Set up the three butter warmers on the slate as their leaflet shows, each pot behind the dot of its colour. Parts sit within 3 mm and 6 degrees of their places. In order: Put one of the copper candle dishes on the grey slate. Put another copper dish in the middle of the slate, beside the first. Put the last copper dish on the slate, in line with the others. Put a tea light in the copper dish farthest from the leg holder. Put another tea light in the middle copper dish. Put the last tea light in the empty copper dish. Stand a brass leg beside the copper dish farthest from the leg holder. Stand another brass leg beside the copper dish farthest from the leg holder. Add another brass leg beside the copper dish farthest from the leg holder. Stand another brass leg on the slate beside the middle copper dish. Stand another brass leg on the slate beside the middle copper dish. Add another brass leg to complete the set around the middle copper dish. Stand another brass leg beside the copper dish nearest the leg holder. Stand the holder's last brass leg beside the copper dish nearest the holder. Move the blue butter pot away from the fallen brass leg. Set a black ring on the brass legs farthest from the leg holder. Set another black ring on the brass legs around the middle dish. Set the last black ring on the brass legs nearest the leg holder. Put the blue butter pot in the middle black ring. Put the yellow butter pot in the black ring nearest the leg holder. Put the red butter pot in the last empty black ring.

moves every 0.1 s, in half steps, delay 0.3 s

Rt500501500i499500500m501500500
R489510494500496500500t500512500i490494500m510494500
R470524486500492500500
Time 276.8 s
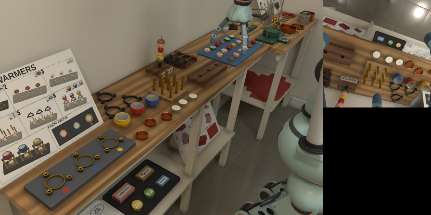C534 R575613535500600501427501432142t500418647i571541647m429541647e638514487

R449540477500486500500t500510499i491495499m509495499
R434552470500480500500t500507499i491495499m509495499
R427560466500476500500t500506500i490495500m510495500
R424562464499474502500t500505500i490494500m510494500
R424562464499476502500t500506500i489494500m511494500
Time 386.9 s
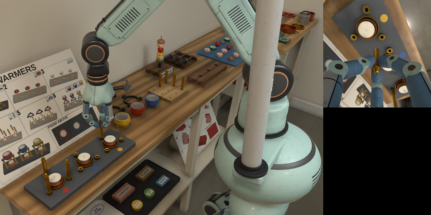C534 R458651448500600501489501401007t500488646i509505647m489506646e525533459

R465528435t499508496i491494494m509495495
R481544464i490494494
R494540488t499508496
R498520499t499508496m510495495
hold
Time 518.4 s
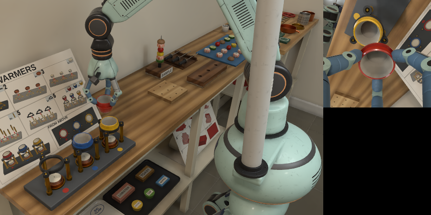C534 R459639465501600501420500560049t500467646i528516645m472517646e532528465

R452498407
R449500407
R449500407
R450500406
R454506408m513490495
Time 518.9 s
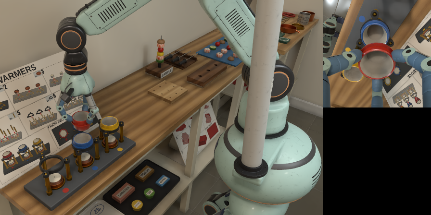C534 R445639440501600500420500560049t500467646i528516645m472517646e522536455

R456514415
R463528434
R481544464
R494540488
R498518499
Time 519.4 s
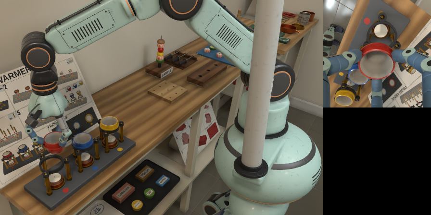C534 R432641416501600500420500560049t500467646i528516645m472516646e511549442

hold
Ri488491496m514491495
hold
R499504502
R499510502
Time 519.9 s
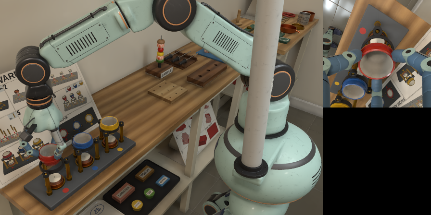C534 R430647413500600500420500560049t500467646i528516645m471516646e507554439

R499518502
R499524502
R500528500
R500526500
R500518500
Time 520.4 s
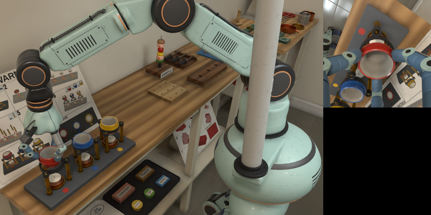C534 R430650413500600500420500560049t500467646i528516646m472516646e506555439

R500508500
R500502500
hold
hold
Rt500506499i493496498m507495498
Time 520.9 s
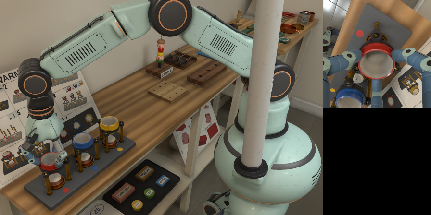C534 R430655413500600500420500560049t500467646i528516646m472516646e505558439

Rt500501500i499500500m501500500
Rt500498500i502501500m498501500
Rt500496500i504502500m497502500
Rt500489500i510505500m491505500
Rt500483500i516509500m484509500
Rm487508500
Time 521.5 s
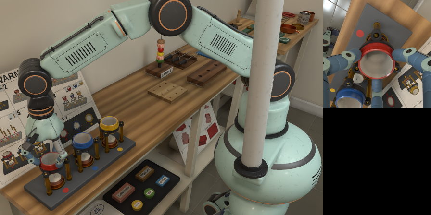C534 R430655413500600500420500560053t500465646i530517646m470517646e505558439

Ri508505500m492505500
hold
hold
R500494500
R500480500
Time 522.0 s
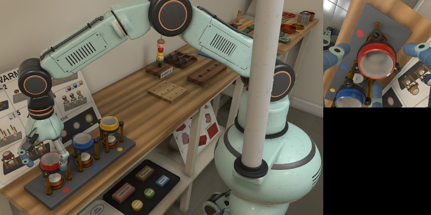C534 R430655413500600500420500560089t500447646i545526646m455526646e505558439

R501460498
R503444497
R508428494
R516420490
R527418483
R536422475
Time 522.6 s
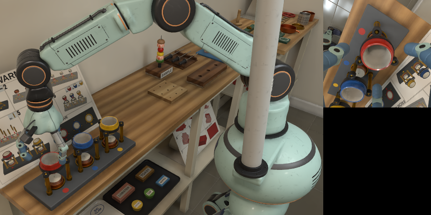C534 R430647413500600500420500560089t500447646i545526646m455526646e507554439

R537434473
R530450478
R520470485
R508488494
hold
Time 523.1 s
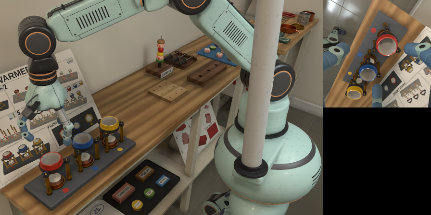C534 R437627408499600500420500560089t500447646i546526646m455526646e516543439

hold
hold
hold
hold
hold
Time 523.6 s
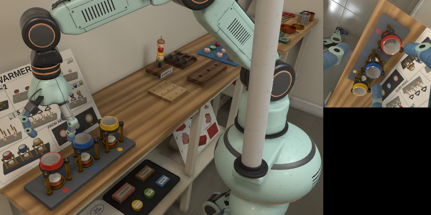C534 R440623406500600500420500560089t500447646i546526646m455526646e518541438

hold
hold
hold
hold
hold
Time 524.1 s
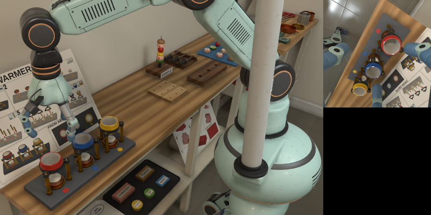C534 R440623406500600500420500560089t500447646i546526646m455526646e518541438

done
